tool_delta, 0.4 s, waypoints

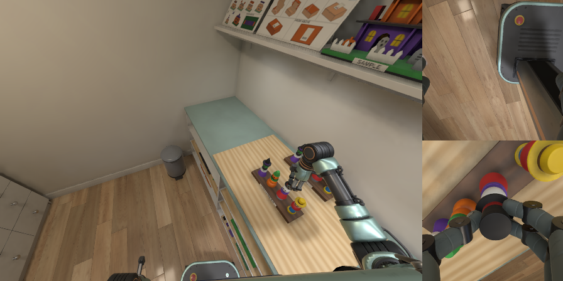R 386 629 331, -1 100 0, -28 0 -96, 18, tips 0 -17 144, 12 18 146, -12 18 146. L -254 808 -21, 0 100 0, 100 0 4, 126, tips 0 75 145, 12 -74 147, -12 -74 147. Base. Camera 1614, 0 71 70, 100 0 0

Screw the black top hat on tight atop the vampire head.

R500500505500500500485t500521490i500483494m500482493 L499501500500500499500 B500500500
